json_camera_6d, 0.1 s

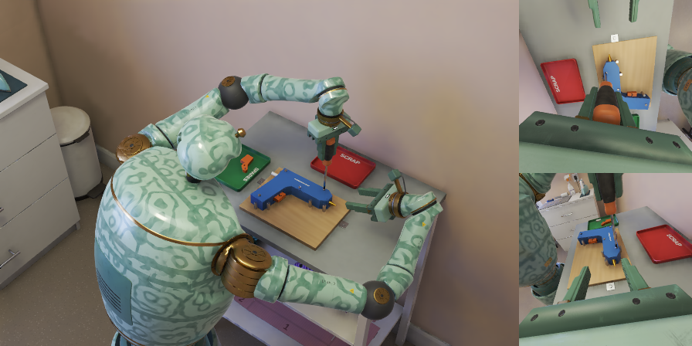R 268 71 1914, -73 -9 67, 59 -56 58, 56. L 188 -56 1932, 1 72 70, -84 38 -38, 29. Base. Camera 1514, 0 -71 -70
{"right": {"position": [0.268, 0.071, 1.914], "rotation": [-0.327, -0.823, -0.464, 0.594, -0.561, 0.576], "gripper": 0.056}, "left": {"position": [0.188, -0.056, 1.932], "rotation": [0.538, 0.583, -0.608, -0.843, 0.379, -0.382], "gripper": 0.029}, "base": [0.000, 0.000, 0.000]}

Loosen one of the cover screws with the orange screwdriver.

{"right": {"position": [0.268, 0.071, 1.914], "rotation": [-0.326, -0.823, -0.464, 0.594, -0.561, 0.577], "gripper": 0.056}, "left": {"position": [0.187, -0.053, 1.936], "rotation": [0.896, 0.310, -0.318, -0.444, 0.627, -0.640], "gripper": 0.000}, "base": [0.000, 0.000, 0.000]}
